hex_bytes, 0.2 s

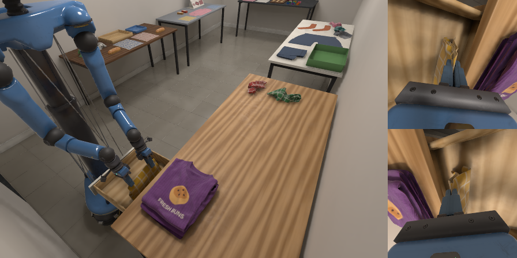R -388 967 597, 35 92 -19, -77 40 50, 2. L -297 982 733, 32 92 -24, 78 -39 -49, 7. Base. Camera 1798, -3 68 73, 100 4 0

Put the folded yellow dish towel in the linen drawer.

80290E7F78337FF800FE38047137FC7C7800801F41800800800
